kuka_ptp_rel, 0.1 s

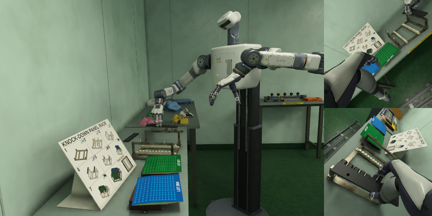R joints 3 58 -22 112 65 -50 -18, 456 -280 969, 3 2 -100, 73 68 4, 37, tips 15 12 125, 24 64 126, 6 65 125, -10 42 56, -22 42 51. L joints 54 77 -51 116 95 -61 -17, 476 294 1174, 0 0 -100, -64 77 0, 96, tips 15 12 123, 21 -106 124, 4 -106 125, -13 -107 122, -28 -104 102. Torso joints 872. Base. Camera 1317 1003 1336, -56 -81 -16, -82 57 -5

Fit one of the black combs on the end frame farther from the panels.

R: PTP_REL {A1 1.29, A2 -0.93, A3 -0.51, A4 -1.31, A5 1.11, A6 -0.84, A7 -0.21}
R: GRIP(22.1)
